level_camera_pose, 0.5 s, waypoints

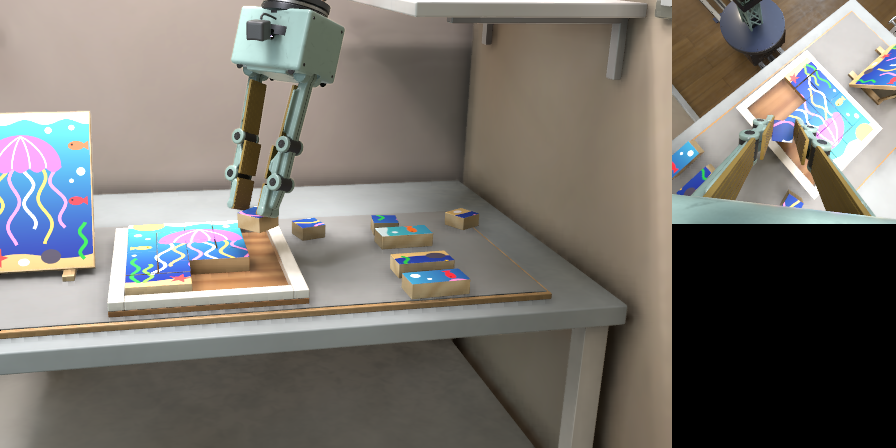R -100 304 1047, -19 94 -27, -80 1 60, 38. Base. Camera 1164, 1 31 95, 100 -2 0
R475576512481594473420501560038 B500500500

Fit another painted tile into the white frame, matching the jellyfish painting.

R461579500467594491473500596029
